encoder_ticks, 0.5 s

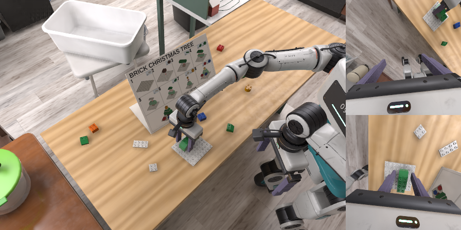R joints 91 5 -101 37 -80 84 -7, 626 -109 58, 0 0 -100, 63 -78 0, 54. L joints 127 32 -99 96 -58 97 -117, 420 132 289, 0 0 -100, 0 -100 0, 128. Torso joints 374. Base. Camera 738 400 1001, -7 -57 -82, -99 13 0
3088,2106,899,2473,1133,3009,1965,54,3488,2412,917,3137,1384,3156,720,128,374,0,0,2048

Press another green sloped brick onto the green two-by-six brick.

3154,2156,914,2571,1148,3058,2053,54,3488,2411,917,3137,1385,3156,721,128,374,0,0,2048
